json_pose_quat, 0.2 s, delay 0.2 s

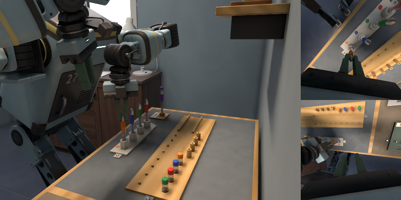R 357 -278 283, 0 25 -97, 24 -94 -24, 26. L 343 -101 123, 0 0 -100, 86 51 0, 13. Base. Camera 742 -757 414, -39 87 -30, 92 40 -2
{"right": {"position": [0.357, -0.278, 0.283], "rotation": [0.123, -0.985, -0.121, -0.015], "gripper": 0.026}, "left": {"position": [0.343, -0.101, 0.123], "rotation": [0.000, 0.495, 0.869, 0.002], "gripper": 0.013}, "base": [0.000, 0.000, 0.000]}

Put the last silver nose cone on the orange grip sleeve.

{"right": {"position": [0.357, -0.278, 0.282]}, "left": {"position": [0.344, -0.101, 0.122], "rotation": [-0.003, 0.669, 0.743, 0.000], "gripper": 0.028}}
